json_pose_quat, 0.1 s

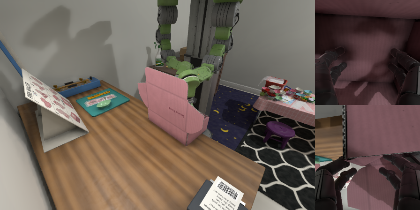R 459 98 866, 82 1 -57, 4 100 7, 56, tips 18 -32 147, 18 39 147, -18 33 147, -18 -33 147. L 474 258 797, 1 0 -100, 2 100 0, 93, tips 18 54 147, 18 -54 146, -18 -54 146, -18 55 146. Base. Camera 964 565 1287, -59 -60 -54, -71 71 -1
{"right": {"position": [0.459, 0.098, 0.866], "rotation": [0.463, 0.034, 0.885, 0.024], "gripper": 0.056, "thumb": [0.018, -0.032, 0.147], "index": [0.018, 0.039, 0.147], "middle": [-0.018, 0.033, 0.147], "ring": [-0.018, -0.033, 0.147]}, "left": {"position": [0.474, 0.258, 0.797], "rotation": [0.003, 0.008, 1.000, -0.002], "gripper": 0.093, "thumb": [0.018, 0.054, 0.147], "index": [0.018, -0.054, 0.146], "middle": [-0.018, -0.054, 0.146], "ring": [-0.018, 0.055, 0.146]}, "base": [0.000, 0.000, 0.000]}

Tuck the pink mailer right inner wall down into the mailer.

{"right": {"position": [0.460, 0.096, 0.859], "rotation": [0.464, 0.023, 0.886, 0.002], "gripper": 0.030, "thumb": [0.018, -0.018, 0.143], "index": [0.018, 0.017, 0.142], "middle": [-0.018, 0.013, 0.141], "ring": [-0.018, -0.012, 0.141]}, "left": {"position": [0.473, 0.258, 0.787], "rotation": [0.000, 0.007, 1.000, 0.000], "gripper": 0.078, "thumb": [0.018, 0.054, 0.146], "index": [0.018, -0.048, 0.148], "middle": [-0.018, -0.055, 0.147], "ring": [-0.018, 0.054, 0.147]}}
